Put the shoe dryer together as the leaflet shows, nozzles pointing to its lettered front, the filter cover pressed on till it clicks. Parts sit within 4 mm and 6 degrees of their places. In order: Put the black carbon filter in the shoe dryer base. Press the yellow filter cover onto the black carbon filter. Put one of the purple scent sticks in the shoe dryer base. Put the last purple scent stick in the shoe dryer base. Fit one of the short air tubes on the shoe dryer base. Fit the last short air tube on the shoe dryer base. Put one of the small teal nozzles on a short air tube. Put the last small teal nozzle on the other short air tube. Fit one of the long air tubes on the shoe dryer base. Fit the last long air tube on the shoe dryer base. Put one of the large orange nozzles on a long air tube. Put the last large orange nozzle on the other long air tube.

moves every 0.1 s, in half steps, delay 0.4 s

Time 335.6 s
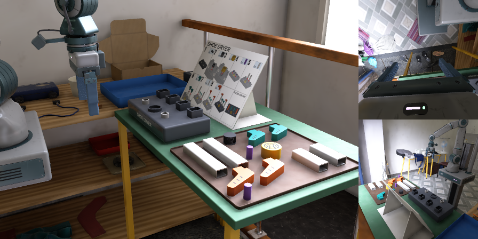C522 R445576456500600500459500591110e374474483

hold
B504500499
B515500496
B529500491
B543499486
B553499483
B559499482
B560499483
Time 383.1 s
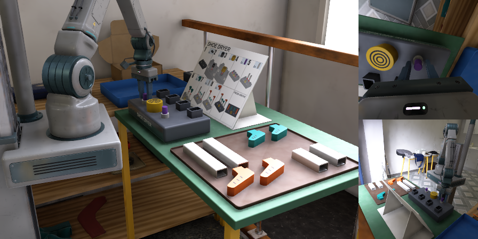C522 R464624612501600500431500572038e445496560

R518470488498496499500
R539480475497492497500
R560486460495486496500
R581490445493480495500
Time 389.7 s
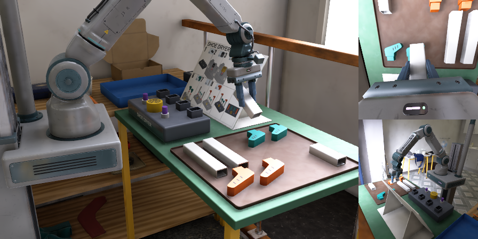C522 R552609552512599489416504446039e486501521

R407488593528500516500
R408490591530502517500
R409492592530502517500
R409492592532502518500
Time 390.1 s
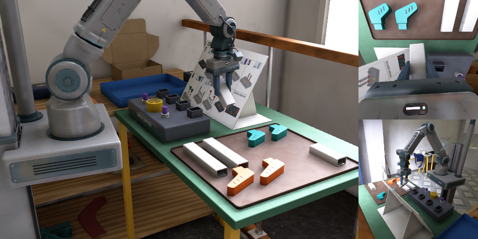C522 R533605572501600509416506447039e480496519

R408494591534502516500
R410498586534502516500
R417500578532502516500
R432502565529502514500
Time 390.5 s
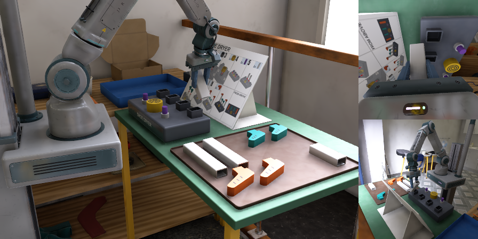C522 R514603591490595530415507448039e478494518

R447506549521502511500
R465510531512502507500
R482512516
R493508506502500501500
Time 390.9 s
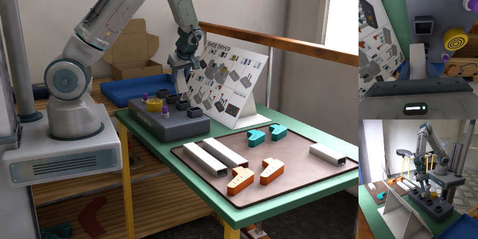C522 R495603609481584551413510451039e483497516

R500506500
hold
hold
hold
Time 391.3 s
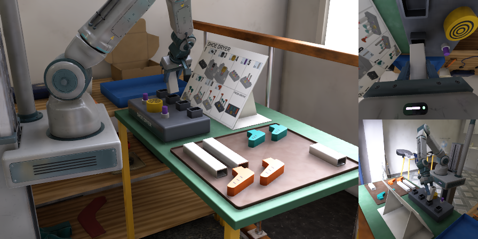C522 R489605615478579557412510453039e488502516

R500500500
R497502501
R497504503503500499500
R497508501
R498510499
R500510500
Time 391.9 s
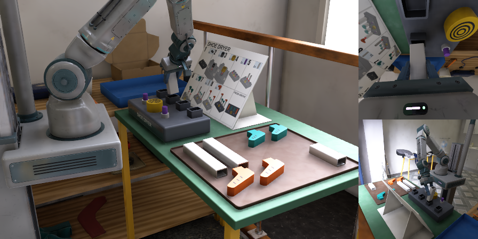C522 R489606615478579558412510453039e489502516

R500508500
R498504499
R498502499501502503500
R498502499501502507500
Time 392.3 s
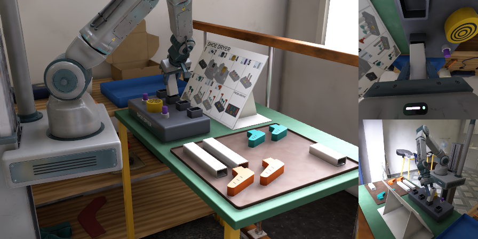C522 R488607615478578558412511453039e490504516

R503504499504500510500
R505504498505498513500e527526483
R505504498505500513500
R505504498506500511500
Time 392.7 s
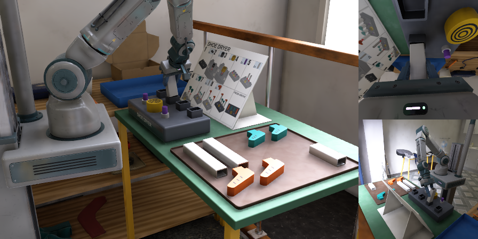C522 R488608615478578559412510454039e491504516

R505506498505500509500
R505508498504500506500
R503508499501500503500
R500508500
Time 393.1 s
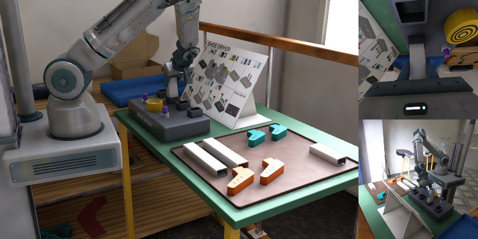C522 R489609615471573562411503454039e496509513

R500510500
R500510500
R500510500
R500510500
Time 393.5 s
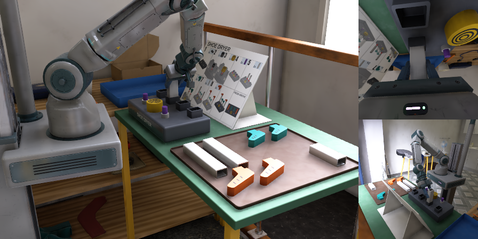C522 R490611615468571563411501454039e499514510

R500508500
R501508498
R501510498
R500508500
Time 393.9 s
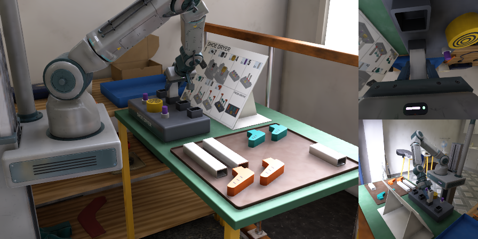C522 R490613615468571563411501454039e500515511

R500506500
hold
hold
R500502500500500500515
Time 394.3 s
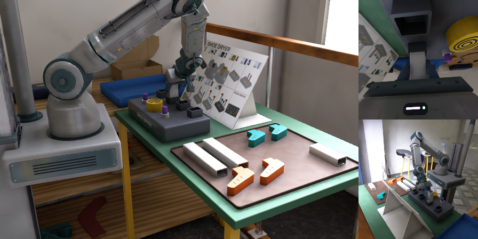C522 R490615615468571563411501454039e501517511

hold
hold
R500498500
R502492494
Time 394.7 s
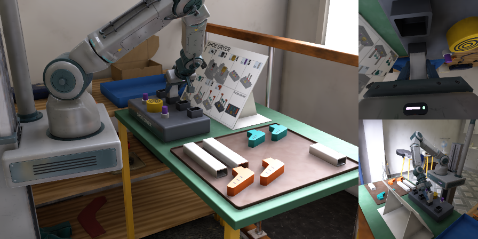C522 R490615615468571563411501454039e502517511

R508482486
R516468472
R525456456498500499500
R542456442493500497500
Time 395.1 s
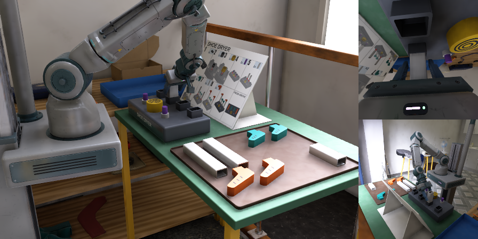C522 R490616615468571563411501454054e502518511

R563468427483498493500
R581484419476498490500
R595498418469496487500
R600510421464496487500
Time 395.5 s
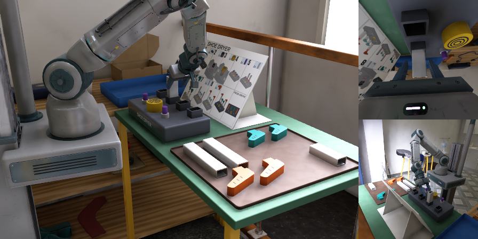C522 R494608607469572562411501454054e499513505

R603518424462496486500
R605524425462496486500
R607528425463496485500
R606530427466496484500
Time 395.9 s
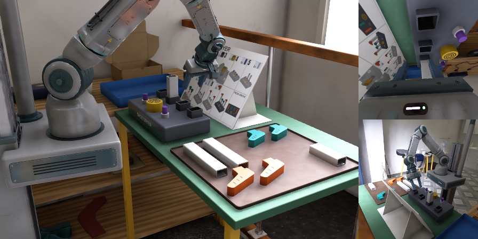C522 R512605590474584547412499452054e491503503

R606532427466496484500
R608532428464496483500
R608532428465496481500
R605530429465496479500
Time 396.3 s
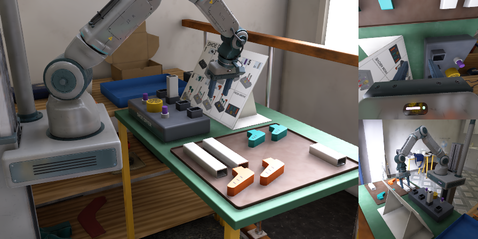C522 R534610574482596522413495451054e492504510

R606530427465498479500
R606530427464498478500
R606528427464498476500
R604524427463498474500
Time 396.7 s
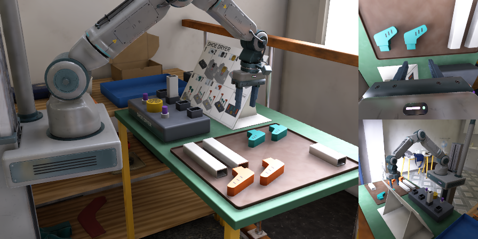C522 R557616558494600497414493450054e497512517

R603524426461500473500
R602524428461500473500
R597520430461500473500
R585518436466500473500
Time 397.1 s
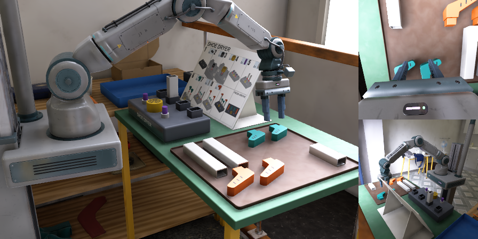C522 R580622542509596472413494451054e503524525

R572516448472500478500
R553516461481500483500
R532516476489500491500
R515512489495500496500
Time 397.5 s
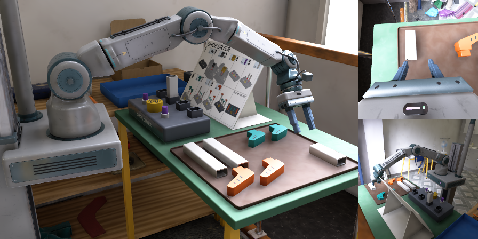C522 R600626526525581447412496453054e509541531

R506508496
hold
hold
hold
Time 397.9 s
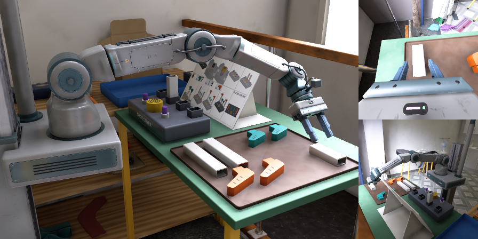C522 R610629519532572438411499454054e512555533

R499514502
R497528501498498499500
R496538500
R496540500
R497536501
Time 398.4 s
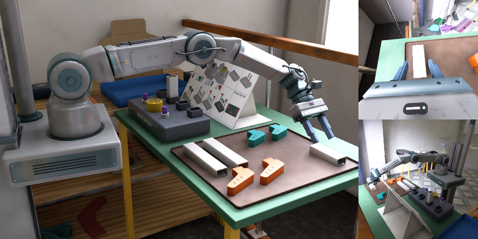C522 R610630519532571438411500454054e512557533

R501526503501500498500
R500516500
R500508500500500500474
R500504500
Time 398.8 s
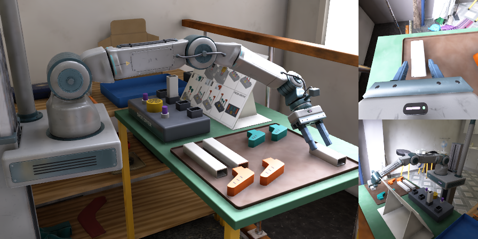C522 R610637519533571437412499453054e512561533

hold
hold
R498498499
R498486499
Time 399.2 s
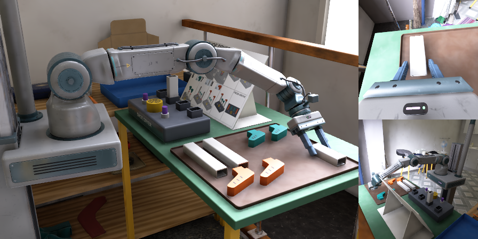C522 R610641519533570437412500453053e512565534

R500468500
R493450506504500502500
R482440512507500505500
R462434528514498512500
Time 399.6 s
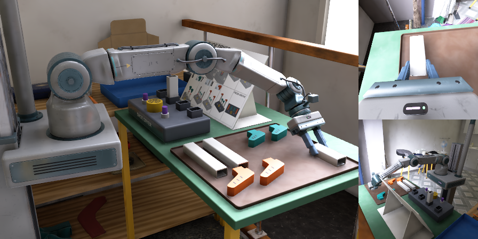C522 R610641519533571437412500453039e512565534

R442436541522496520500
R425440551529494525500
R415448558534494527500
R408452564535494525500
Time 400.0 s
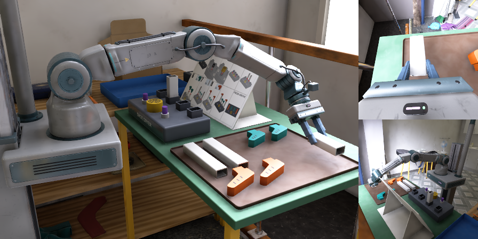C522 R607630521532574440412499453039e511554534

R406454565535494525500
R402458569534494523500
R402460569533494520500
R399464571533494520500
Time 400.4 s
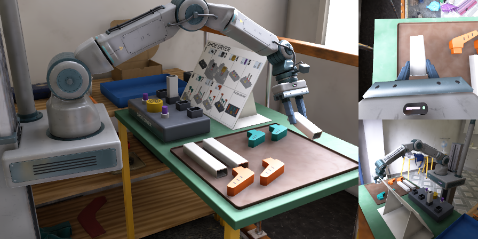C522 R591618532520589459415495448039e506531529

R397466570533494520500
R397468570532496518500
R397470570532498518500
R396472572532498518500
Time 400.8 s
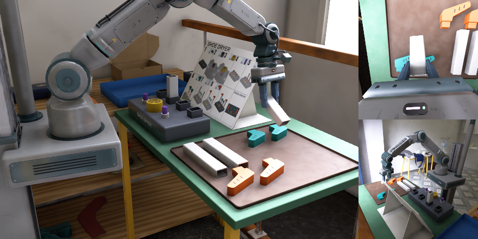C522 R570609547507598483418496443039e497513522

R396474572532500518500
R395478571532502518500
R395480571534502516500
R396484572534504516500
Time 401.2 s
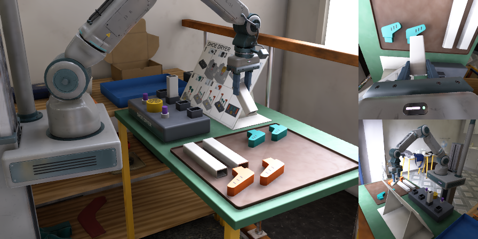C522 R548602562495600506420499440039e489502515

R396486572534508516500
R402490569535510515500
R409494562533512514500
R426500552526512511500
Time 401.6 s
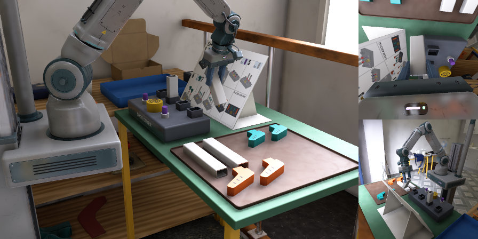C522 R525598577484594529419504441039e482496509

R444506540518510508500
R465510527511506505500
R482512512506504502500
R494508504
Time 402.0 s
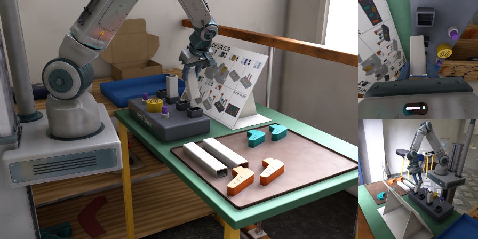C522 R505596591478583551415509449039e480493504

R499506502502500501500
hold
hold
hold
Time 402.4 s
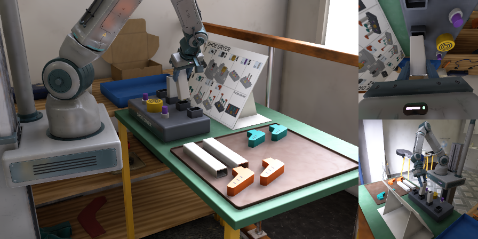C522 R498598596478579557412510453039e482495501

hold
R498502499
R496504498501500498500
R496506500
R498508499
R500510500
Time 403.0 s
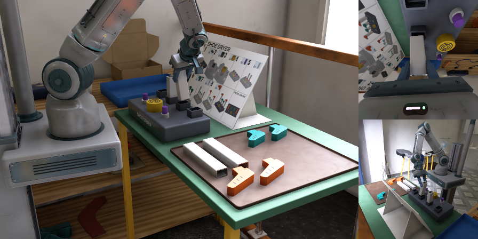C522 R498599596478579558412510453039e483496501

R500508500
R498506499
R498504499
R500504500502500505500
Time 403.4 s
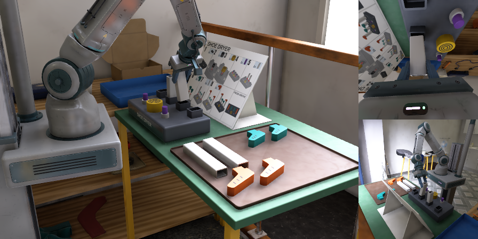C522 R498600596479579558412511453039e484496501

R503504499504500510500
R506502496504500510500
R506502496506500511500
R506502496504502510500
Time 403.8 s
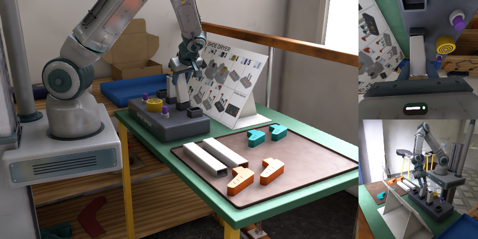C522 R498602596479578558412511453039e485497501

R508506497504502510500
R505506498503500508500
R505508498502500505500
R503508499501500503500
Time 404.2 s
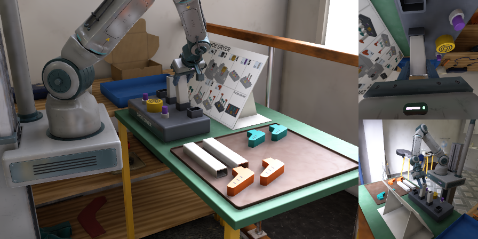C522 R498602595473575561412506453039e489501498

R503510499
R503510499
R500508500
R500508500
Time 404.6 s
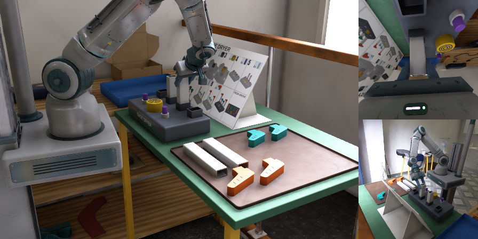C522 R500603595469572563411502454039e492505496

R500510500
R500510500
R500510500
R500508500
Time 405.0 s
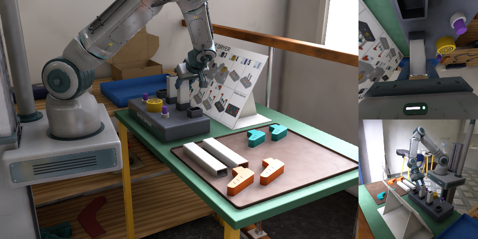C522 R500605595469571563411502454039e494507496

R500508500
hold
R500502500
hold
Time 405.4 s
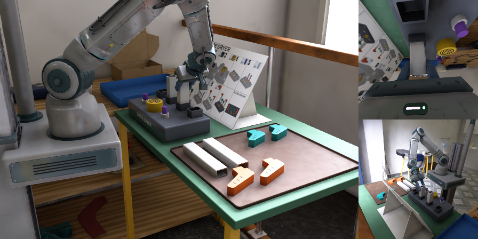C522 R500608595469571563411502454039e495508496

hold
R500502500500500500515
hold
hold
hold
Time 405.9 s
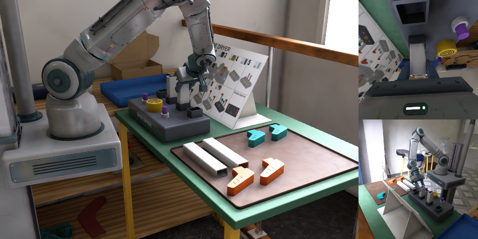C522 R500609595469571563411502454039e496509496

R502496496
R505484487
R512472477
R515466469499500497500
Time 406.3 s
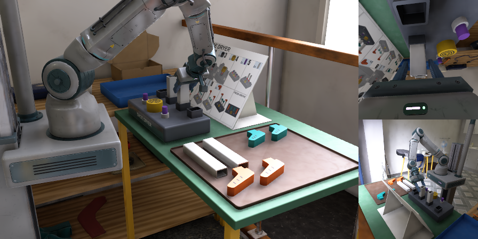C522 R500609595469571563411501454054e496509496

R518468468496498494500
R520476472492496488500
R523484475488494482500
R529488473485492474500
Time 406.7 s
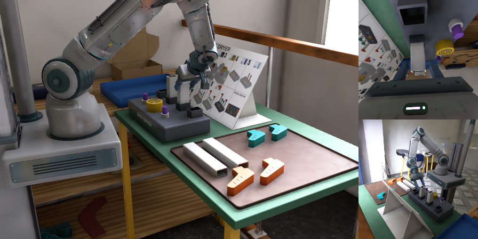C522 R502605591469571563411502454054e494507494

R534494471482488466500
R539500469478482460500
R546506467475476457500
R550512469474472454500
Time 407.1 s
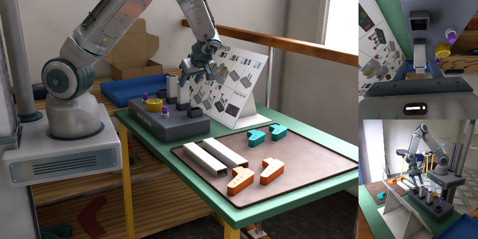C522 R507600585475578557413508451054e487500493

R552520470474470454491
R554528470475468455500
R557536472476462458500
R562544472477456458500
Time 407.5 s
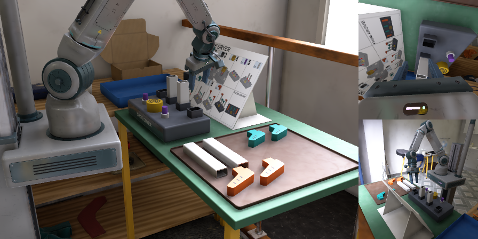C522 R516601578493591540426523436054e478492501

R567552469477450456500
R568558468480444455500
R568558466485440459500
R563554463488440462500
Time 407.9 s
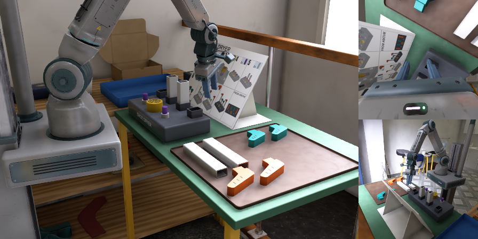C522 R528607572515596525455529415045e475490510

R558548459490442466500
R549540460493444469500e529530519
R546532458494448474500
R543522455495450476500
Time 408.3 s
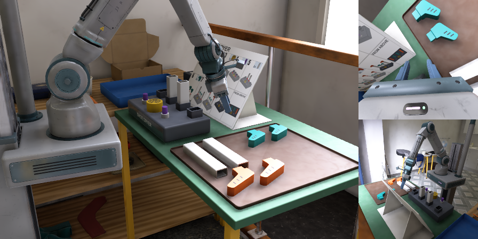C522 R542619565535591523503524403045e479495518

R536514456496450479500
R531510457494452482500
R526506459495458485500
R522502464496466490500
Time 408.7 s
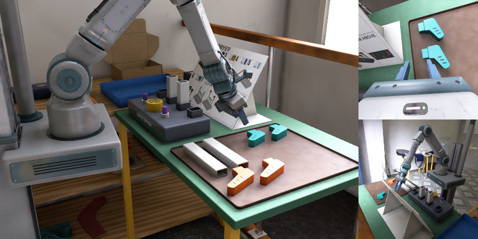C522 R553627556542584535546513412045e486501522

R516502468497474492500
R512502477498484495500
R506506485499492497500
R502506494500496500500
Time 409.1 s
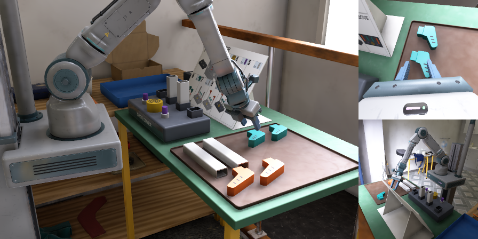C522 R559629547539580546573503432045e492506513

hold
R500502500
hold
hold
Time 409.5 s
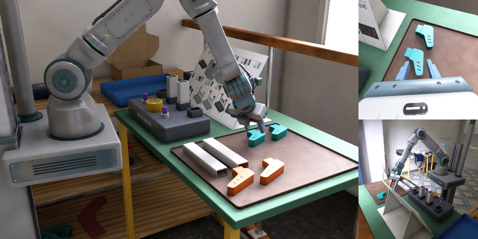C522 R561630543536580549581500441045e495508509

R498514499
R496526498
R496538498
R497540501
R497536501
